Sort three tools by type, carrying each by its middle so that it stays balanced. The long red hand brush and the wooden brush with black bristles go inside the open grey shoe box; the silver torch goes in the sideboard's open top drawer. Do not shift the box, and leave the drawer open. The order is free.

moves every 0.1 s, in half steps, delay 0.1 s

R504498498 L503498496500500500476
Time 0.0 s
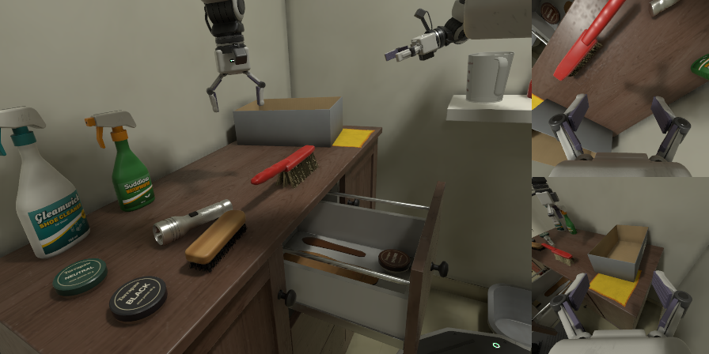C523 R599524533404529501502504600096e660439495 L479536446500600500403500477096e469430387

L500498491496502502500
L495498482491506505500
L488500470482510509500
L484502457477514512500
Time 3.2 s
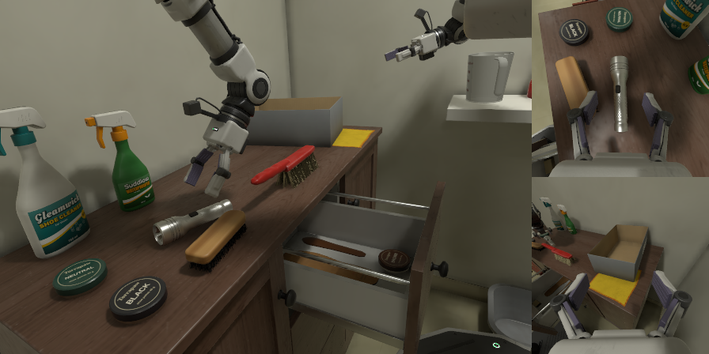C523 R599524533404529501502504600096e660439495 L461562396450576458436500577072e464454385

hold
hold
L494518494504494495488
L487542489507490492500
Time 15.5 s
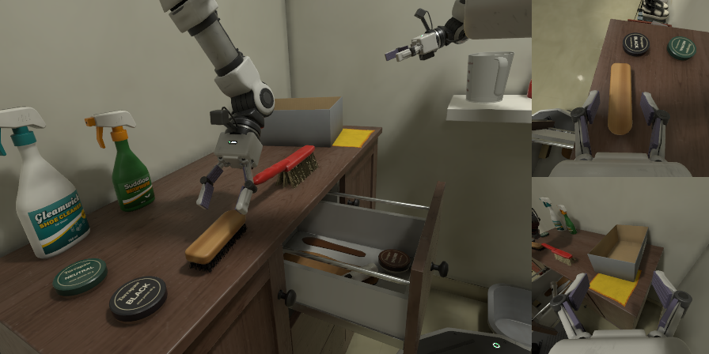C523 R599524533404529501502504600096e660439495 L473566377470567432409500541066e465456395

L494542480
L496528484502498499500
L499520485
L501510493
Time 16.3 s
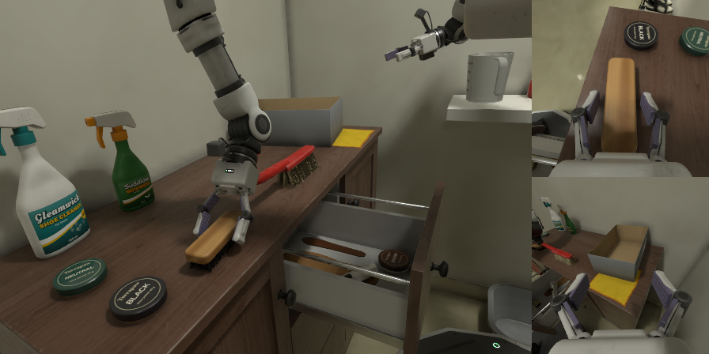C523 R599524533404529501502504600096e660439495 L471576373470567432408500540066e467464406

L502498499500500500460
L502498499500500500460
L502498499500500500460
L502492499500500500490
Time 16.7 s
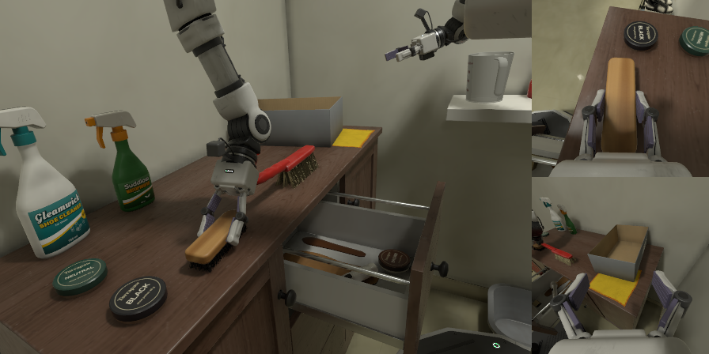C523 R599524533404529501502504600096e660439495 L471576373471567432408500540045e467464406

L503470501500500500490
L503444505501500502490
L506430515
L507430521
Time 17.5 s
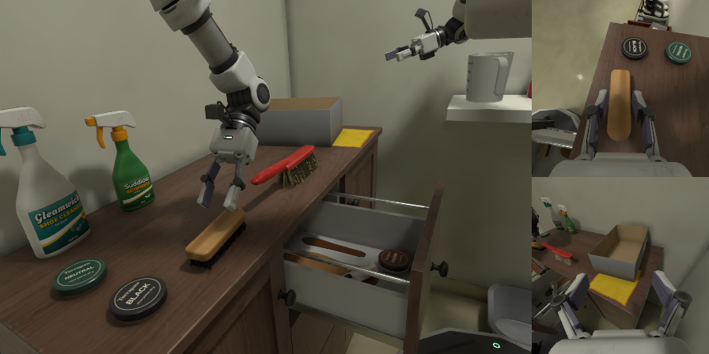C523 R599524533404529501502504600096e660439495 L472562377470567432408499540035e463457384

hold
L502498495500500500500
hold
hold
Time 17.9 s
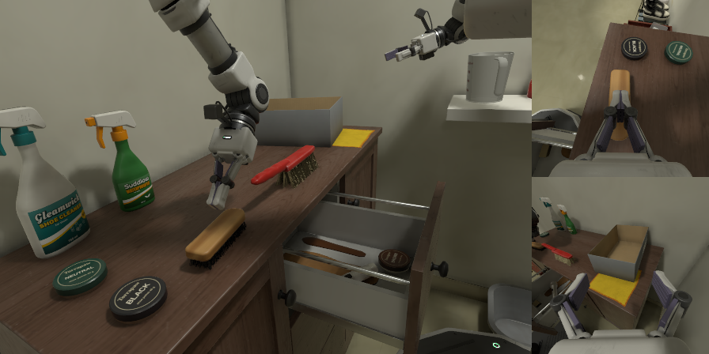C523 R599523533404529501502504600096e660439495 L472562377471567432408500540000e463457384

hold
L502498499500500500540
L501498497500500500540
L503496496500500500540
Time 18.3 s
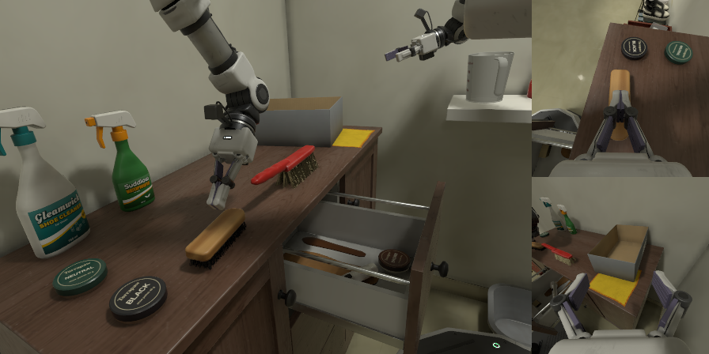C523 R599524533404529501502504600096e660439495 L472562377471567432408500540003e463457384

L503496496500500500540
L501496497500500500530
L502498499
hold
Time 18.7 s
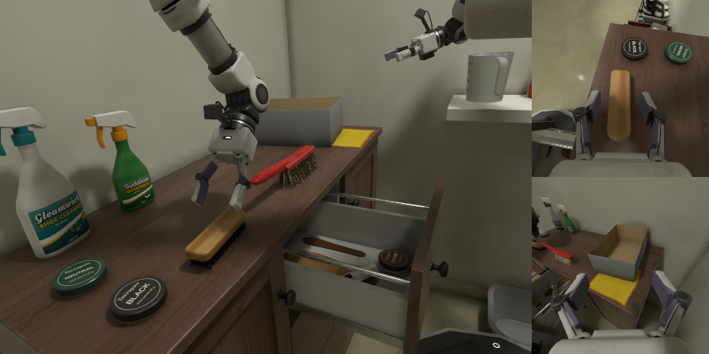C523 R599524533404529501502504600096e660439495 L471562377471567432408501540066e463457384

hold
L500506496503500501500
L498526492506498499500
L497544490508496498500
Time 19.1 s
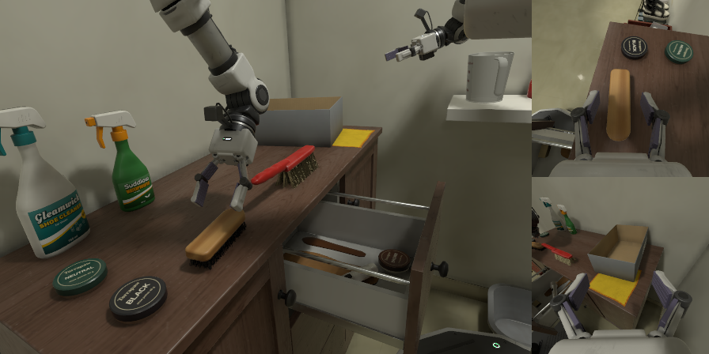C523 R599524533404529501502504600096e660439495 L471563377471568432408500540066e463457385

L499552489509498495500
L500550491509498495500
L501538493508500498500
L502524495506500499500
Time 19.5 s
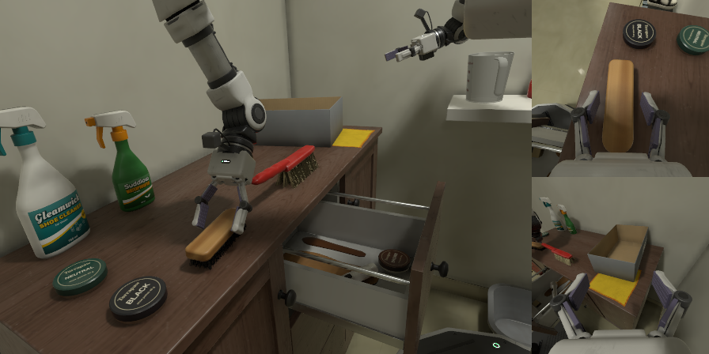C523 R599524533404529501502504600096e660439495 L471574375474572435407500538066e464460395

L501510497
hold
hold
hold
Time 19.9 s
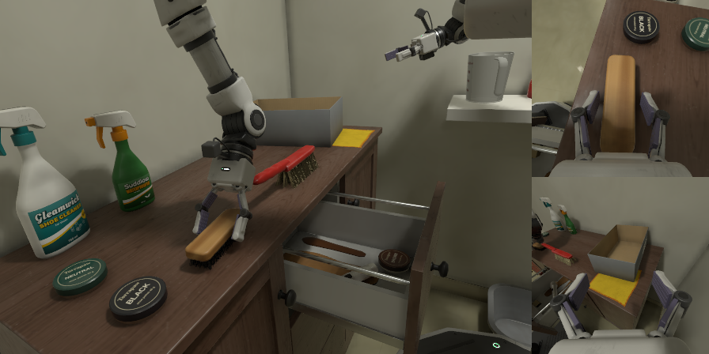C523 R599524533404529501502504600096e660439495 L470576375474573437408500538066e465461398

hold
hold
L502496499
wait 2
L504498498
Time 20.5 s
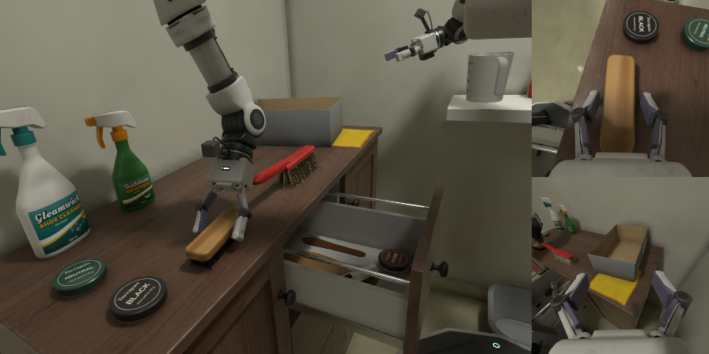C523 R599524533404529501502504600096e660439495 L470576375474573437408500538066e465461397

hold
L502498499500500500460
L502498499500500500460
L502498499500500500460
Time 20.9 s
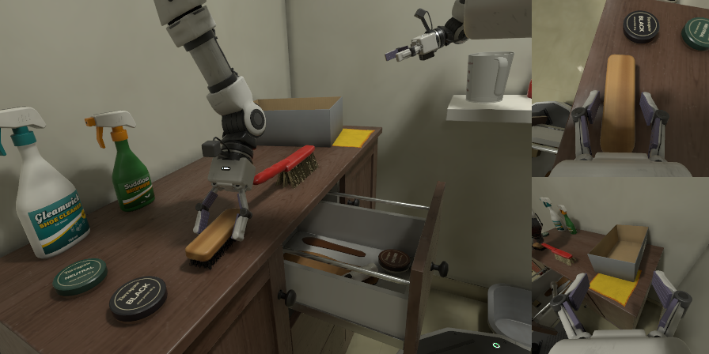C523 R599524533404529501502504600096e660439495 L470576375474573437408500538059e465461398

L504496498500500500460
L501496497500500500490
L501498497500500500490
L503490501501500502490
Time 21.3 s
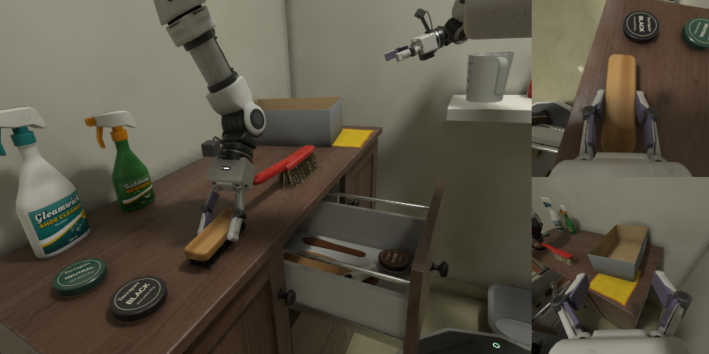C523 R599524533404529501502504600096e660439495 L470576375474573437408500538045e465461397

L505466509
L506446520
L508444532
L508454536
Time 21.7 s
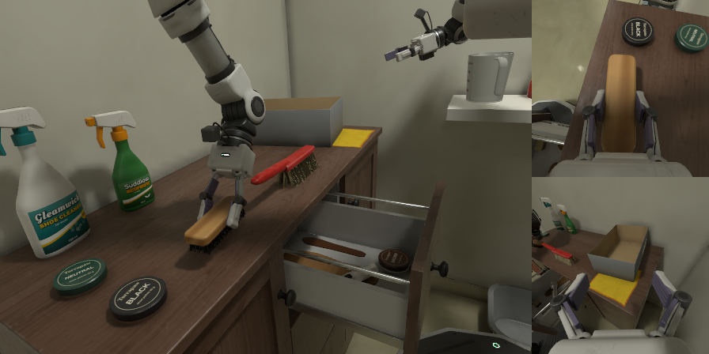C523 R599523533404529501502504600096e660439495 L471568379474574438407500538045e463458386

L504472525
hold
hold
hold
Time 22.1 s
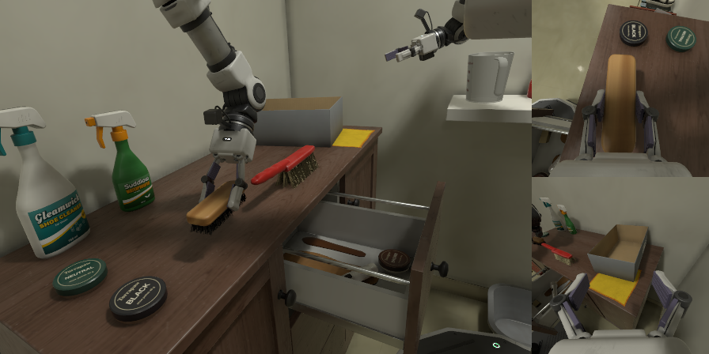C523 R599524533404529501502504600096e660439495 L472565383474573437408500538045e464455388

hold
L483492511500502500500
L463486529500506500500
L454480554500514500500
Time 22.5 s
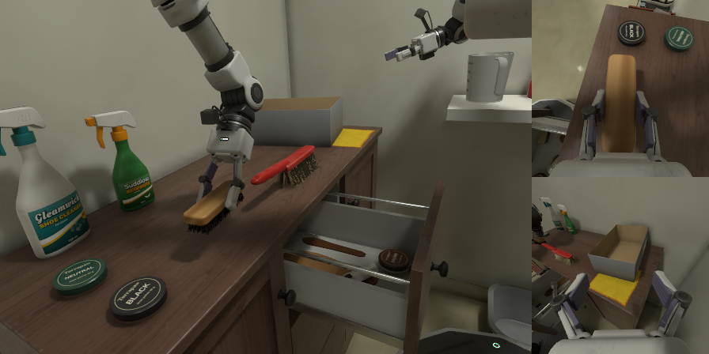C523 R599524533404529501502504600096e660439495 L468564385473573437408500540045e464455388

L461476575500522500500
L479472595500528500500
L498472603500530500500
L514472606501532502500
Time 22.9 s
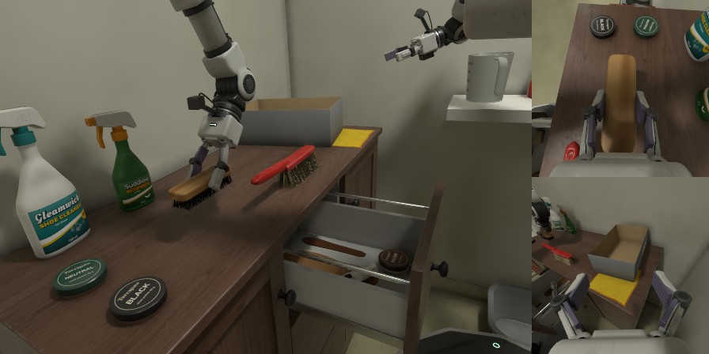C523 R598524533404529501502504600096e660439495 L462560401464573442415500553045e467449402

L523474606502532499500
L527476606502532499500
L529476605502532499500
L528476603502532499500
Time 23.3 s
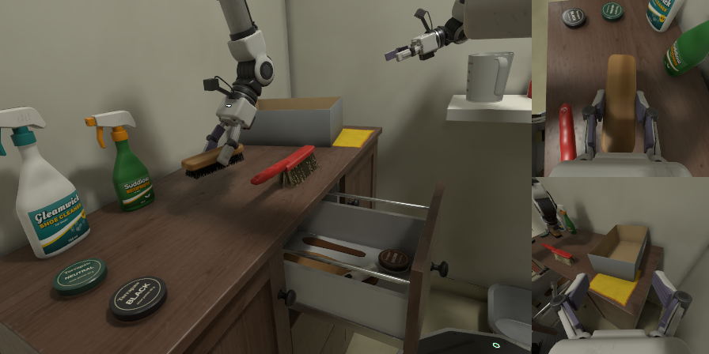C523 R599524533404529501502504600096e660438495 L467555423451573451429500571045e481441428

L527476606502532499500
L525476607502532499500
L524474608502532499500
L524472608502532499500
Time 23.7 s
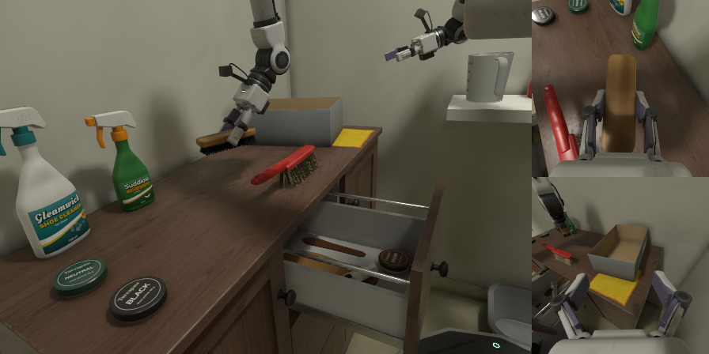C523 R599524533404529501502504600096e660438495 L472550448441573465450500586045e502434448

L524472608502532499500
L525470607500532500500
L526470604500532500500
L526468604502532499500
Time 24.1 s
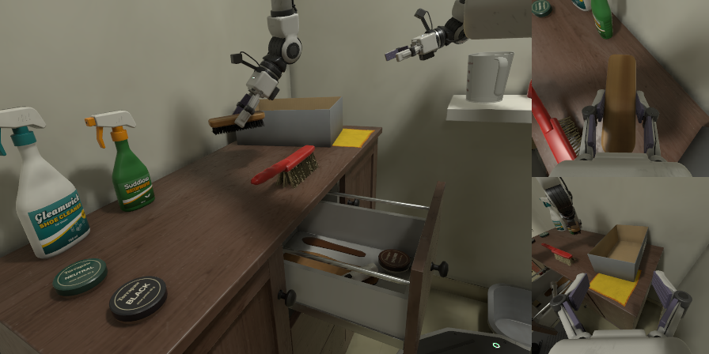C523 R599524533404529501502504600096e660438495 L477546467435573477468501595045e514431454

L526468604502532499500
L527470606502532499500
L528474607503532501500
L528478607503534501500
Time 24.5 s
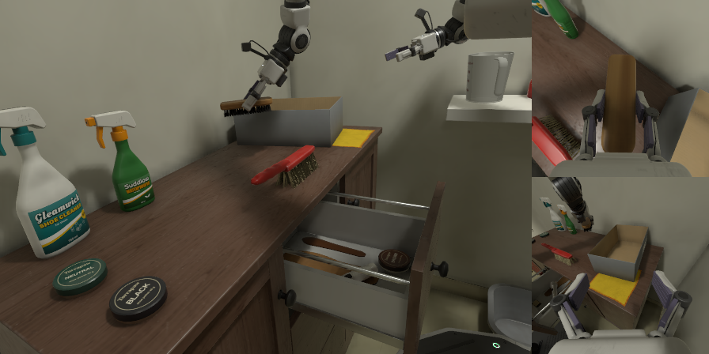C523 R599524533404529501502504600096e660438495 L483540490432573492489501599045e526429459

L527480606502534499500
L528484607502534499500
L528490607502534499500
L528496607503534501500
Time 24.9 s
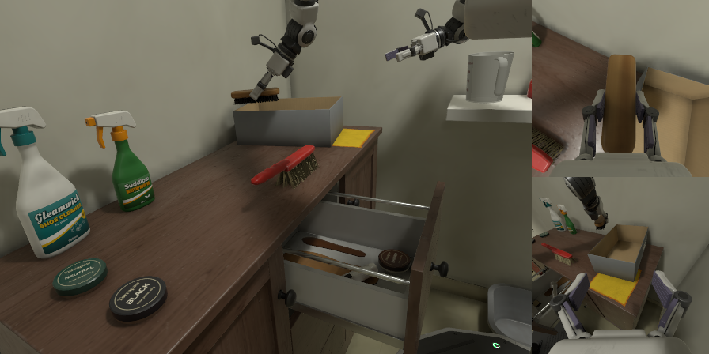C523 R599524533404529501502504600096e660438495 L489537512433573508513501599045e535431463

L529502605503534501500
L524512591502530499500
L517522570502524499500
L508544541
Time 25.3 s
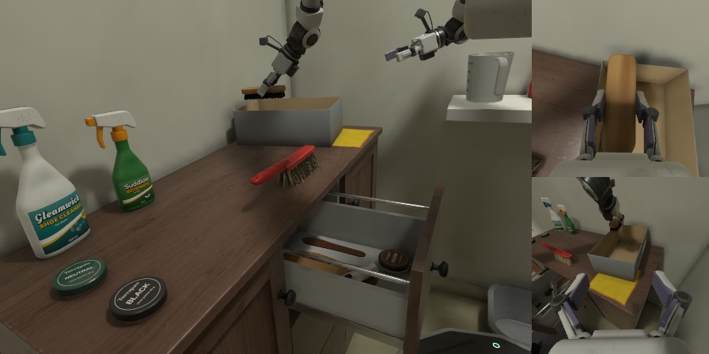C523 R599524533404529501502504600096e660438495 L495540534437574523535501594045e541442467

L501566515501506502500
L497590499
L495602496
L496602493
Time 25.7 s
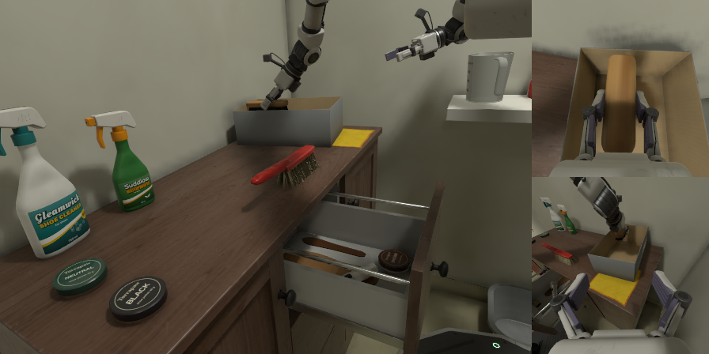C523 R599524533404529501502504600096e660438495 L496554537437573525538501593045e541454469

L496588493
L494562494
L494540494
L496524493
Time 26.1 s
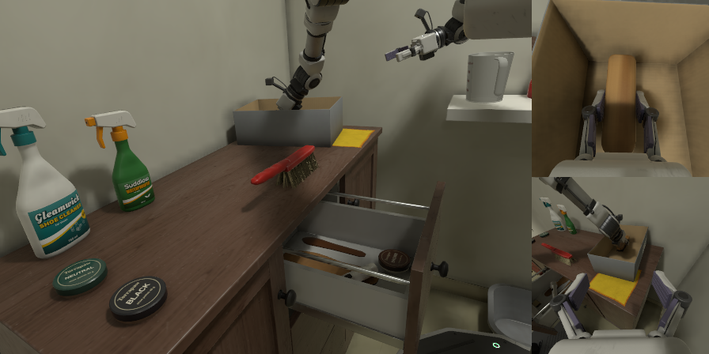C523 R599524533404529501502504600096e660438495 L496571537437573525538501593045e540472469

L498520492
hold
L498502496
hold
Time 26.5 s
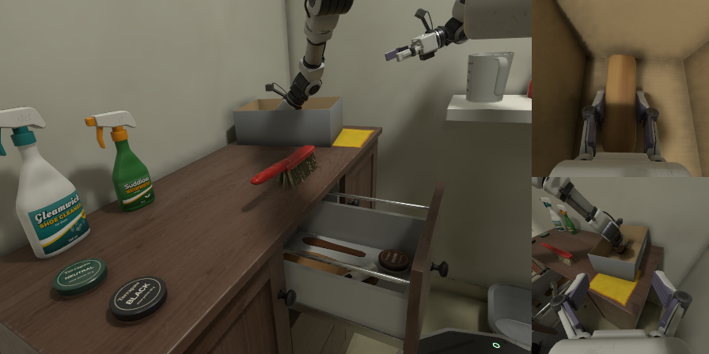C523 R599524533404529501502504600096e660438495 L496575537437573525538501593045e540478468

hold
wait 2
L501496493
L500496491
hold
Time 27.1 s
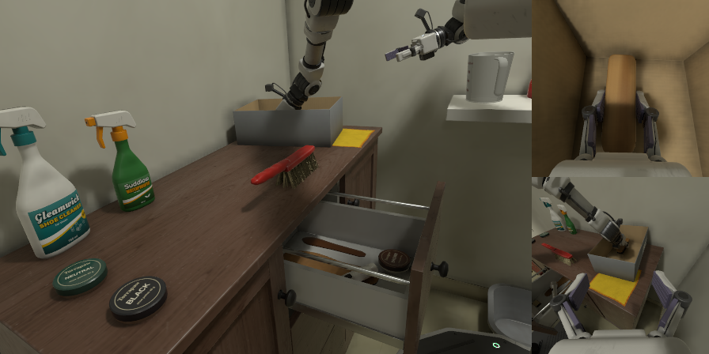C523 R599524533404529501502504600096e660438495 L496575536437573525538501593045e540478468

hold
hold
L501496497502500499527
hold
hold
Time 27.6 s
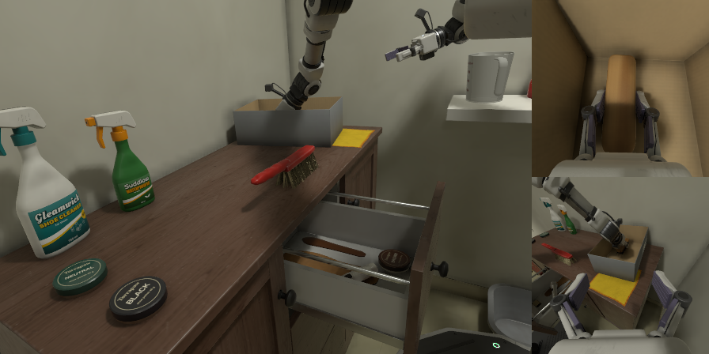C523 R599524533404529501502504600096e660438495 L495575536437573526538500593053e540477468

hold
hold
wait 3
L502472495500500500506
L505444497498498501500
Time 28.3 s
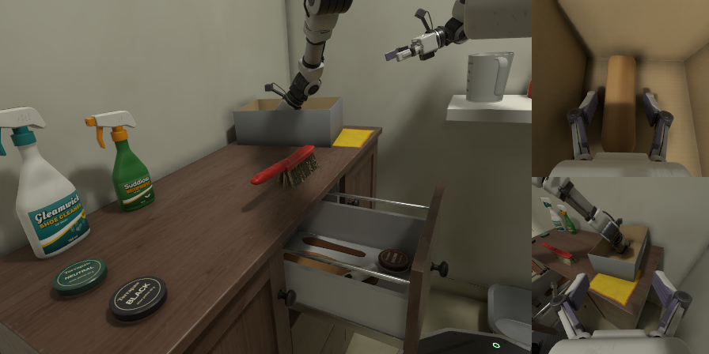C523 R599524533404529501502504600096e660438495 L495575536437573526538500593072e540477468

L517412502499492503500
L531400506497484504500
L544402506496472505500
L552416499494464506500
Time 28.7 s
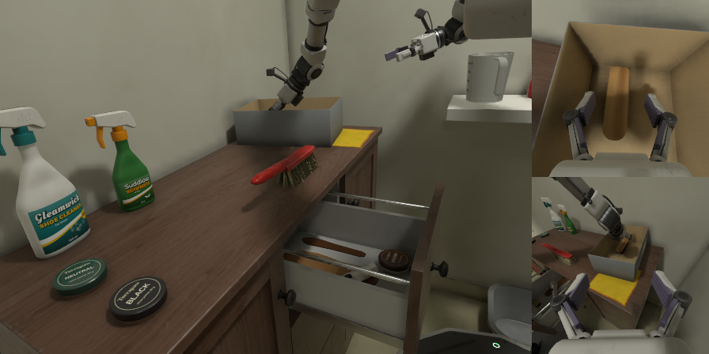C523 R599524533404529501502504600096e660438495 L498560537435573522533501594078e543464470

L549436478494460506500
L541450453496460505500
L525458423497460504500
L510462400499460503500
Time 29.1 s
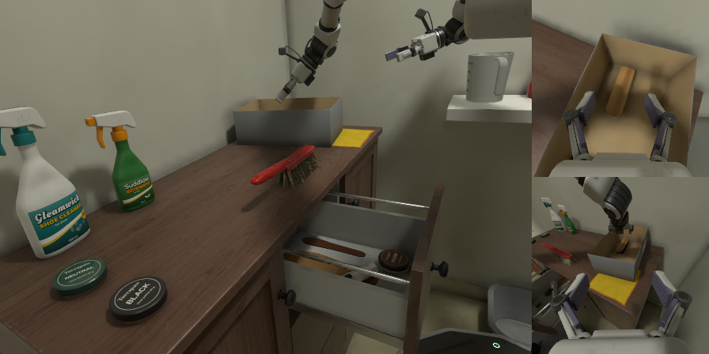C523 R599524533404529501502504600096e660438495 L508546534429571502507505600078e551458471

L500472382500460500500
L496482378500462500500
L495492376500462500500
R499498498 L497502377500460500500
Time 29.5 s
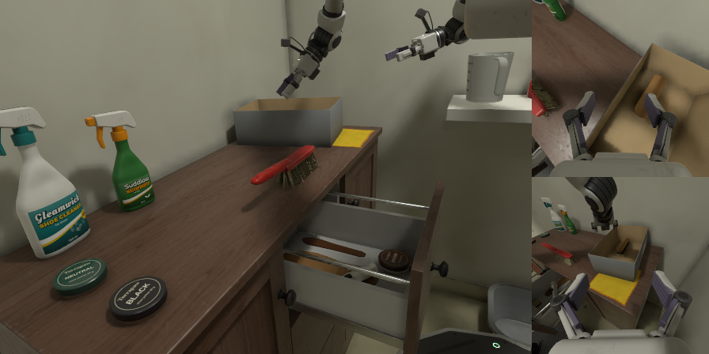C523 R599524533404529500502504600096e660438495 L508541513431570484481504598078e553443469

L501512379500458500500
L505520382500456500500
L507526385500458500500
L509528386500458500500
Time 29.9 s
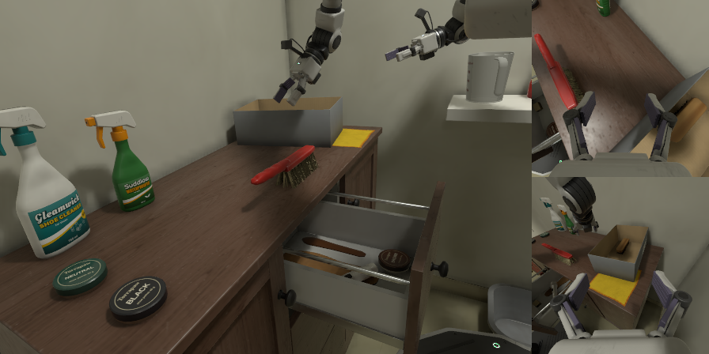C523 R599524533404529501502504600096e660438495 L508543489437571467455502589078e550436467

L507526383501458502500
L506522379501456502500
L506518379502458499500
L504516380502458499500
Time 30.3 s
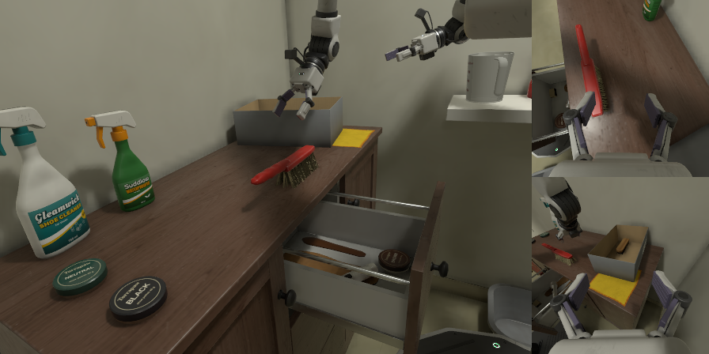C523 R599524533404529501502504600096e660438495 L510548466449571451432501573078e544435466

L504514393502464499500
L505512416502470499500
L503508451
L501502481
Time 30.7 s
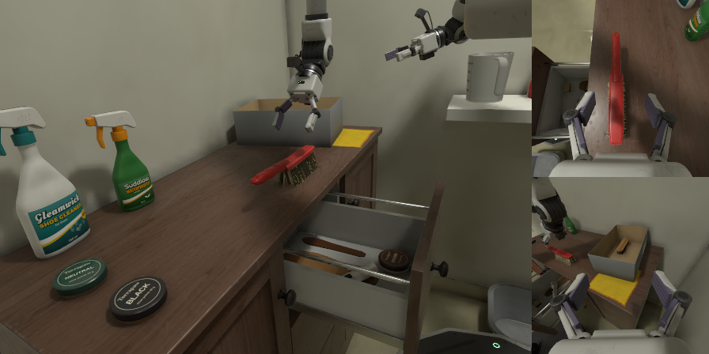C523 R599523533404529501502504600096e660438495 L510551445463572442416500554078e534434463

L502498495497498499500
hold
L501500497
L500502496
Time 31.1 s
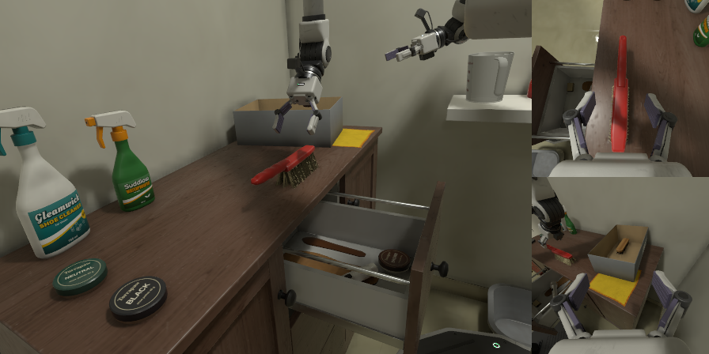C523 R599524533404529501502504600096e660438495 L511551443465572440414501551078e532434463

L495518491
L491536484503502501500
L485556476
L485564472
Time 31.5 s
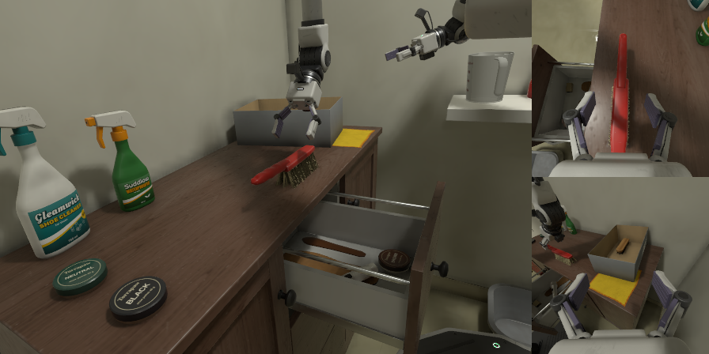C523 R599524533404529501502504600096e660438495 L510555441465572440414500551078e530438464

L486560474
L489546479
L493532483
L495522487
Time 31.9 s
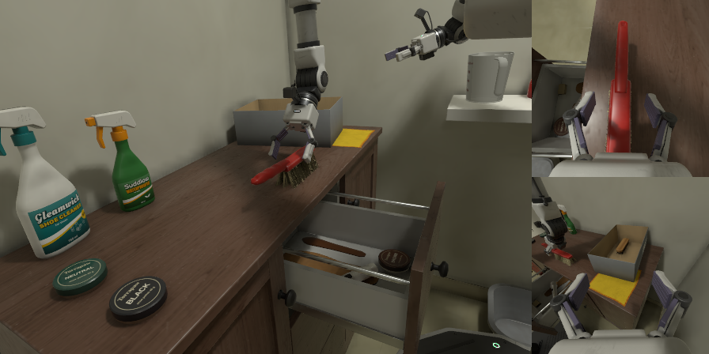C523 R599524533404529501502504600096e660438495 L506567436464572440414500552078e525449465

L498512492
hold
hold
hold
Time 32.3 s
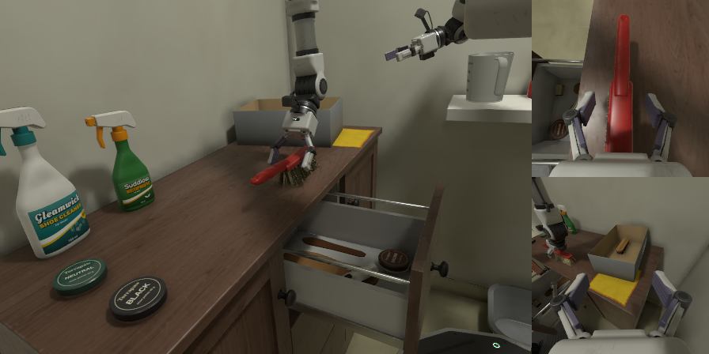C523 R599524533404529501502504600096e660438495 L506571435464572441414500552078e524453465

hold
L502498499
L503498501
hold
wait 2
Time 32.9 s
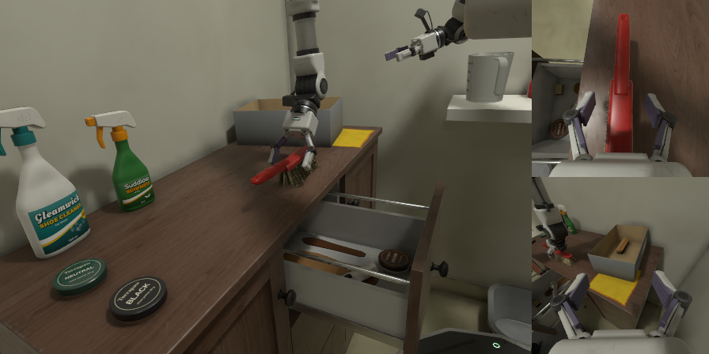C523 R599524533404529501502504600096e660438495 L506571435464572441414500552078e525453465

L499500498500500500460
L501500497500500500460
L501500497500500500460
L501498497500500500460
L501498497500500500464
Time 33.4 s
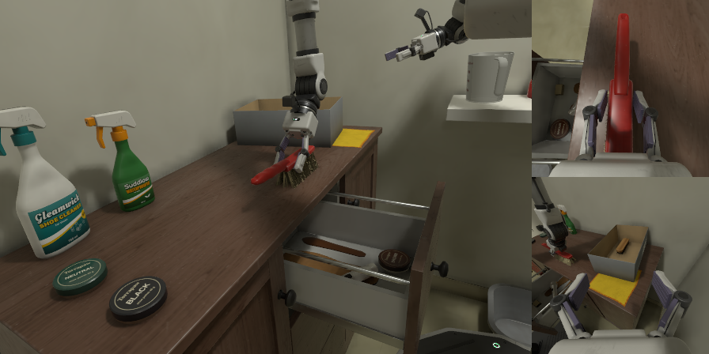C523 R599524533404529501502504600096e660438495 L506571435464572441414500552036e524453465

hold
L502484499
L502458504
L504434512
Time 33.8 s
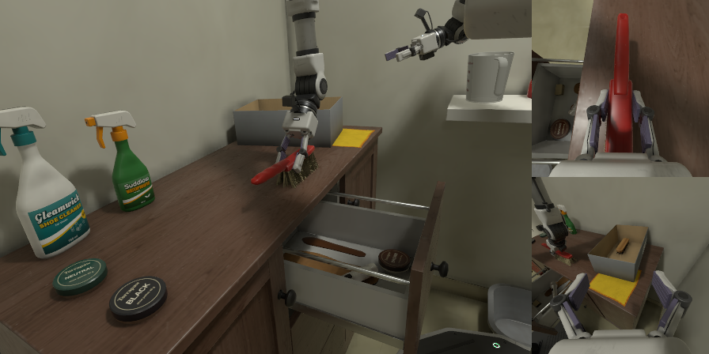C523 R599524533404529501502504600096e660438495 L506570435464572441415500552035e525452465

L505424522
L505438522
L504470512
L501492502
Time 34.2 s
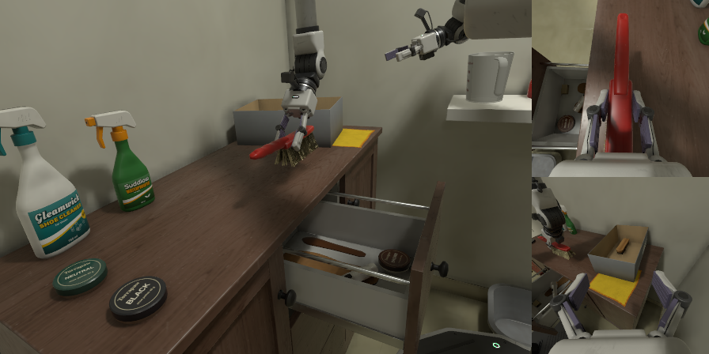C523 R599523533404529501502504600096e660438495 L507556440464572441415500552035e526439463

hold
hold
hold
L504484516503510501500
